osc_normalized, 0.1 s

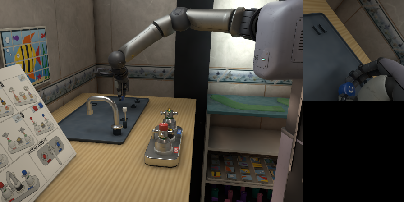R 532 -420 52, 0 0 -100, -25 -97 0, 19, tips 13 23 104, 20 54 105, 5 55 105, -8 36 47. Base. Camera 546 782 396, -12 -95 -29, -99 12 1

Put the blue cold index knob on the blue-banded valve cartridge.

[-0.003, 0.003, 0.003, 0.000, 0.000, 0.000, 0.90, 0.000, 0.000, 0.000, 0.000, 0.000, 0.000, 0.000, 0.000, 0.000, 0.000, 0.000, 0.000, -0.085, 0.081, 0.000]
